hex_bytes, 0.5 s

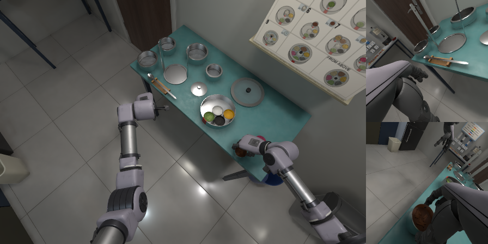R 282 837 177, 0 100 0, -82 0 57, 34, tips 14 13 125, 23 80 126, 5 44 71, -11 40 63, -27 38 57. L -155 782 380, -1 100 0, 27 0 -96, 96, tips 15 12 123, 26 -105 124, 5 -106 125, -16 -106 122, -40 -102 103. Base. Camera 1674, 0 93 36, 100 0 0

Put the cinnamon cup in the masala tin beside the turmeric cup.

7BD8425E17FF7FD81CCE88068128007FF7EA8078008017D17FF8007DE7FF8017DA800800800800800800000800800800800800800800800800800800800800800800800800800
